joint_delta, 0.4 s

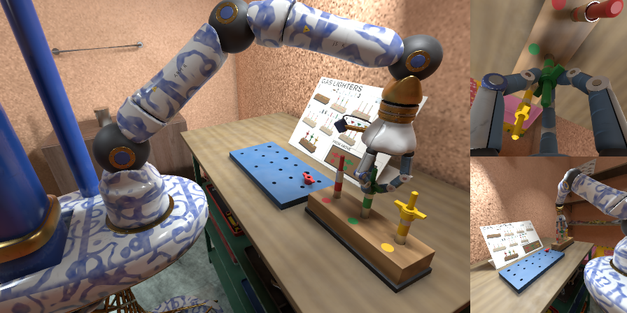R joints 2 46 -46 75 31 77 -48, 528 -248 144, -7 4 -100, 100 1 -7, 15, tips 0 -18 145, 12 10 144, -11 7 143. Torso joints 526. Base. Camera 102 -544 456, 33 83 -45, 92 -40 -6

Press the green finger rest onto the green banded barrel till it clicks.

R500499500497499503501497t500526486i474481480m526485480 B500500500
